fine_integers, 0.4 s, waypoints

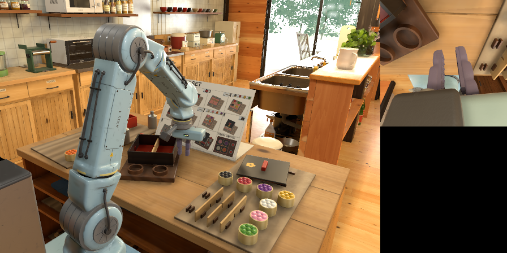R 455 23 115, 0 0 -100, 25 -97 0, 16. Base. Camera -305 -529 563, 77 53 -36, 57 -82 2
45501,2344,11496,31143,3906,-66,1600,0,0,0

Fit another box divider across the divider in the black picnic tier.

39743,-11649,8805,31469,482,-23,1600,0,0,0
